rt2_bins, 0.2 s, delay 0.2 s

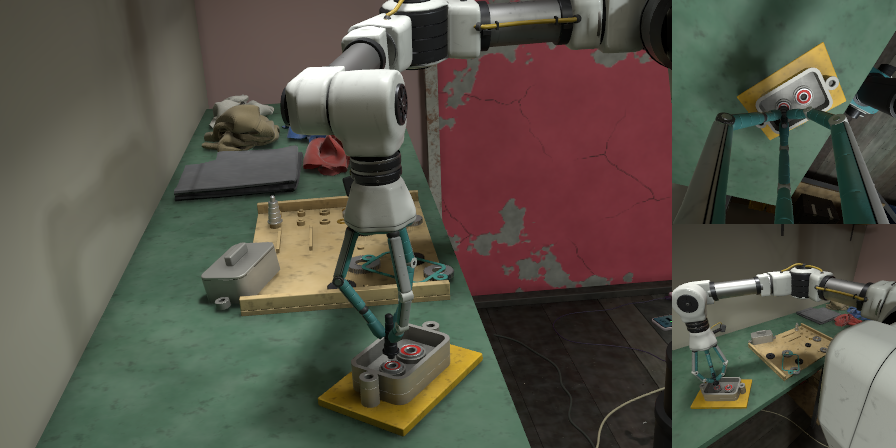R 478 181 91, -2 0 -100, -100 6 2, 8, tips 0 -10 198, 9 5 199, -9 5 199. Base. Camera 443 1108 608, 9 -93 -37, -99 -7 -8

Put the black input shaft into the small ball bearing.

0 128 128 123 128 128 128 255 128 128 128 128 128 128 128 128 128 128 128 128
